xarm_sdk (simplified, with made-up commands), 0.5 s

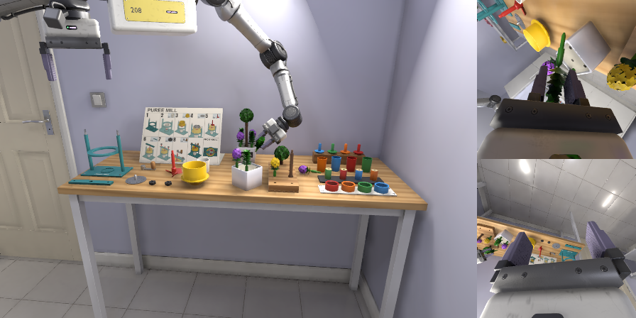R 534 -239 477, 0 0 -100, 0 -100 0, 94. L 199 372 169, -17 -76 -62, 69 35 -63, 31. Base. Camera 1245 -190 503, -87 38 -32, 40 92 -1
right.set_servo_cartesian([534.5, -238.5, 477.3, 180.0, 0.0, 0.0])
right.set_gripper_position(850)
left.set_servo_cartesian([199.3, 372.5, 169.4, -134.7, 27.9, 142.3])
left.set_gripper_position(283)
base.move(0.0, 0.0, 0.0)

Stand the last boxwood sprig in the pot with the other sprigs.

right.set_servo_cartesian([534.4, -238.6, 477.2, 180.0, 0.0, 0.0])
left.set_servo_cartesian([195.7, 334.6, 180.8, -163.8, 56.6, 94.5])
left.set_gripper_position(254)
base.move(0.0, -0.2, 0.0)
